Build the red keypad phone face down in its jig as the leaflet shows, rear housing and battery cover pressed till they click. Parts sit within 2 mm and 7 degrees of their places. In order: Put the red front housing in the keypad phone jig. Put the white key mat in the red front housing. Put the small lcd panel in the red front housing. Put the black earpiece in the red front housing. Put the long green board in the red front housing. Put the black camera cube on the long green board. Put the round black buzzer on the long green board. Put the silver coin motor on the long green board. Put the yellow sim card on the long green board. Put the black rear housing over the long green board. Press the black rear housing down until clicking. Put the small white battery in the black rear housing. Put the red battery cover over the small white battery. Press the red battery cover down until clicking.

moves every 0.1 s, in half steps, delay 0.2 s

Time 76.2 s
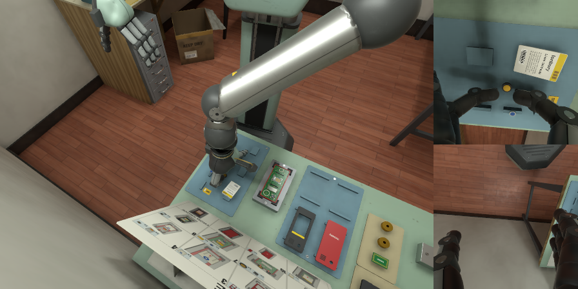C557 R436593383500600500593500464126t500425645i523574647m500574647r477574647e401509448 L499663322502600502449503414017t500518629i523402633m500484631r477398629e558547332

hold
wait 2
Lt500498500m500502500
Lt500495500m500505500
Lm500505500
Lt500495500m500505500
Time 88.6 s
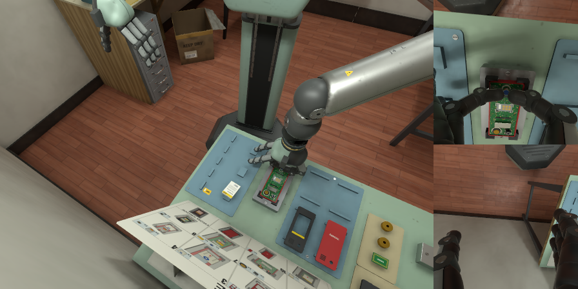C557 R436593383500600500593500464126t500425645i523574647m500574647r477574647e402509448 L543658324500600500586500449004t500512629i523405635m500490631r477406637e607551329

L501498501500500500500
hold
L501496501
hold
hold
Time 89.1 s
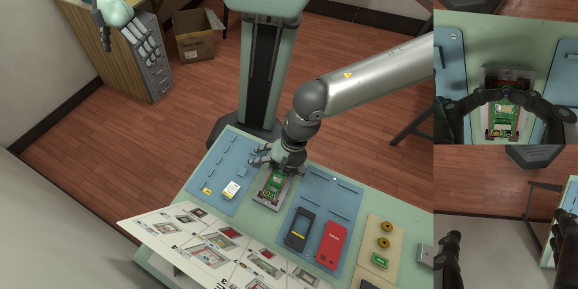C557 R436593383500600500593500464126t500425645i523574647m500574647r477574647e402509448 L543658324500600500586500449004t500512629i523405635m500490631r477406637e607551329

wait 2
L501498501497500500500
hold
L501500501
L501502501
L501504501
hold
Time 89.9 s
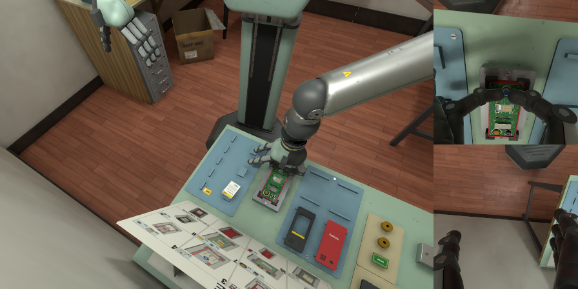C557 R436593383500600500593500464126t500425645i523574647m500574647r477574647e402509448 L543659324500600499586499449004t500512629i523405635m500490631r477406637e606551329

L501502501
L501500501
hold
hold
Lt500499500r500497498
Lt500499500m500501500r500499499
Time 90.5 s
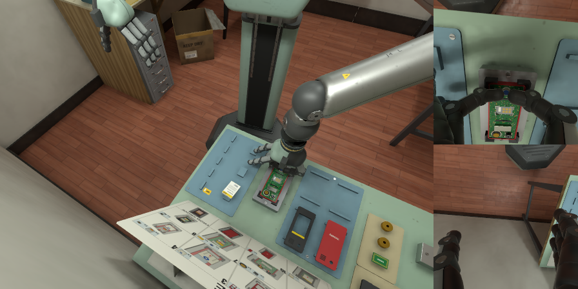C557 R436593383500600500593500464126t500425645i523574647m500574647r477574647e402509448 L543659324501600499586499449004t500512629i523405635m500490631r477406637e606551329

Lt500501500m500499500r500499500
hold
Lt500502500m500498500
Lt500504500i500497498m500496500r500496497
Lt500503500i500495496r500494495
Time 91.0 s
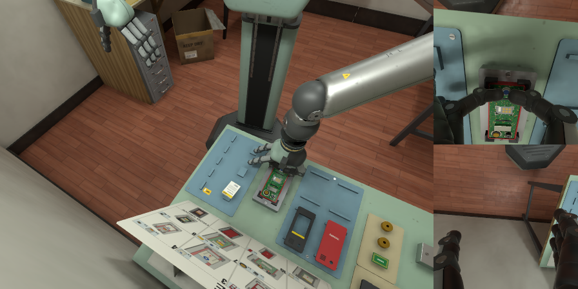C557 R436593383500600500593500464126t500425645i523574647m500574647r477574647e402509448 L543659324500600499586499449006t500513629i523405635m500489631r477406637e606551329

Li500494496r500493495
Li500496496r500495496
hold
Li500499499
Li500498498r500499499
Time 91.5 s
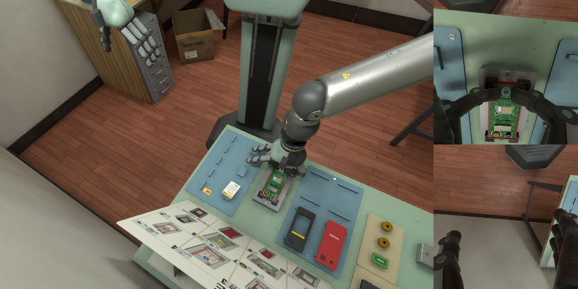C557 R436593383500600500593500464126t500425645i523574647m500574647r477574647e402509448 L543659324500600499586499449012t500515629i523400632m500486631r477399630e606551329

Li500498498
Li500496496r500498498
Li500496496
L501494501500502500500t500502500i500496496m500498500
L497480500
L486466496500506500500t500502500
L458464492500524500500i500494494
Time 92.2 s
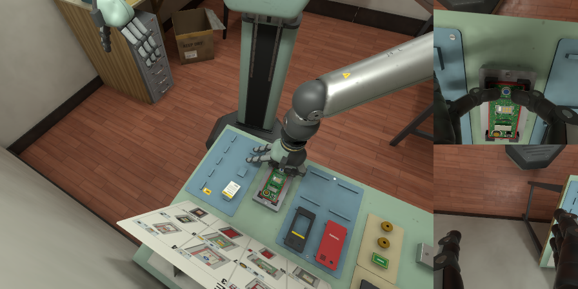C557 R436593383500600500593500464126t500425645i523574647m500574647r477574647e402509448 L543658323501600499586499449014t500517629i523402633m500485631r477399631e606550329

L430468484500542500500
L413480480500556500500
L409492479500564500500i500496496e403488495
L411498480501568501500e404486500
L419498481501568501500i500496496
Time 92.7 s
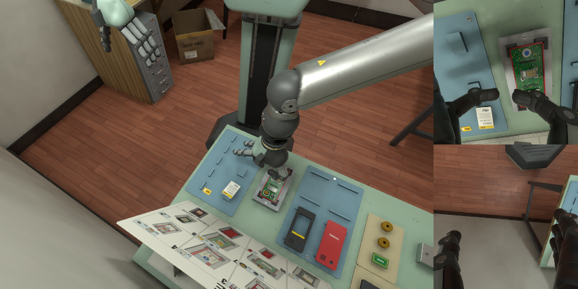C557 R436594383500600500593500464126t500425645i523574647m500574647r477574647e402509448 L524651319501600500558499419016t500517629i523401632m500484631r477399631e589546327

L420498482499570501500i500496496
L420500482499570501500
L416500481500568503500
L412504479501568501500i500496496
L416518481499560501500
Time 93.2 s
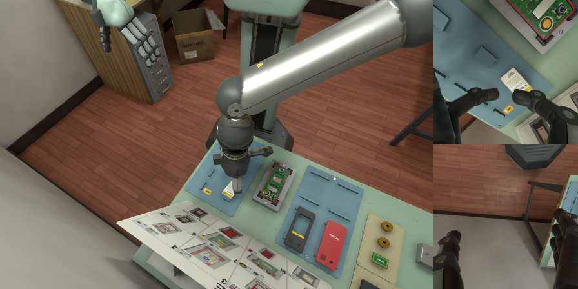C557 R436593383500600500593500464126t500425645i523574647m500574647r477574647e402509448 L501651313500600500498500400016t500517629i523402633m500484631r477399631e565544330

L427532484499550501500
L457538490499532501500
L483532496499514501500i500496496
L499518499
hold
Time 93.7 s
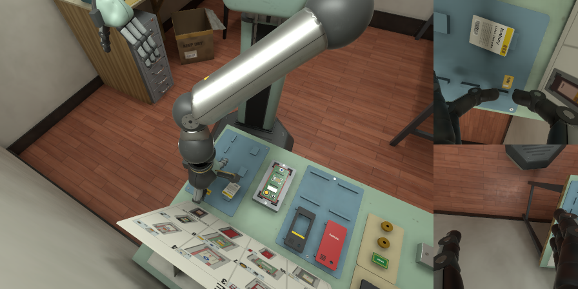C557 R435594383500600500593500464126t500425645i523574647m500574647r477574647e402509448 L485659310501600500461501408016t500518629i523402633m500484631r477399631e545551338

L504498502
Li500496496
hold
hold
Li500493494
